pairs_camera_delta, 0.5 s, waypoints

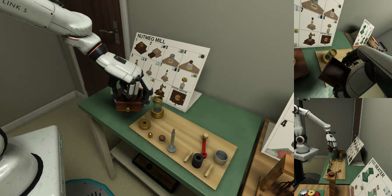R -64 9 597, 4 85 52, 100 1 -9, 74, tips 21 19 177, 34 114 178, 9 114 178, -14 61 79, -31 59 72. Base. Camera 513, -2 -79 -61

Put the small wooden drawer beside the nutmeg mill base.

position x=-112 y=+34 z=+102 rotation rx=-3.2 ry=+20.0 rz=+18.6 grip=-15 thumb thumb_x=+3 thumb_y=+35 thumb_z=-6 index index_x=-2 index_y=-18 index_z=-2 middle middle_x=-1 middle_y=-18 middle_z=-4 ring ring_x=+0 ring_y=+0 ring_z=+0 little little_x=+1 little_y=+0 little_z=+0 | base forward=+0 left=+0 turn_left=+0.0
